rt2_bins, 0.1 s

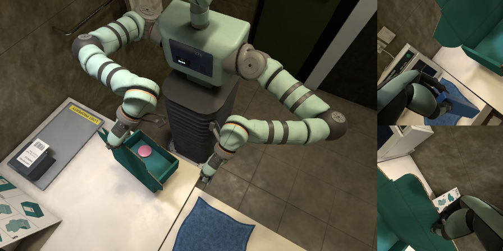R 526 -3 1164, -4 -34 -94, 99 -14 1, 0, tips 13 34 104, 17 44 105, 3 44 104. L 439 261 1034, 0 -1 -100, -99 14 0, 9, tips 14 -27 104, 22 -48 105, 2 -49 105. Base. Camera 656 327 1757, -42 -26 -87, -50 87 -2

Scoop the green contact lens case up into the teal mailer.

0 128 128 128 128 128 128 255 128 128 128 128 128 128 128 128 128 128 128 128 128 128 128 255 128 128 128 128 128 128 128 128 128 128 128 128
